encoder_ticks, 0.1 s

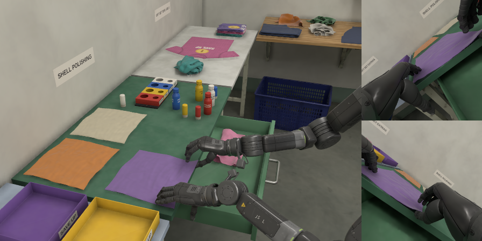R joints 31 11 -42 83 -33 -40 61, 631 -48 804, 64 6 -77, 77 8 64, 22, tips 15 25 125, 21 62 126, 4 63 125, -13 63 122, -27 65 109. L joints 31 20 -35 85 -2 -42 38, 624 149 768, 43 -5 -90, -90 9 -43, 96, tips 15 12 123, 21 -106 124, 4 -106 125, -12 -107 122, -28 -103 103. Torso joints 270. Base. Camera 357 923 1553, 27 -82 -50, -95 -30 -1
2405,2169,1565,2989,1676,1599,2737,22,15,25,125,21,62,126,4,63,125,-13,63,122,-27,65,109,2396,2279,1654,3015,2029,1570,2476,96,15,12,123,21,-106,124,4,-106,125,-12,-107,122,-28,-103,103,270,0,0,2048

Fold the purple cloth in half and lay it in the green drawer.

2407,2165,1568,2974,1664,1611,2746,7,16,37,123,21,62,125,4,63,125,-12,63,122,-27,65,109,2397,2278,1653,3012,2031,1569,2475,96,15,13,123,21,-106,124,4,-102,125,-12,-107,122,-28,-104,102,269,0,0,2048
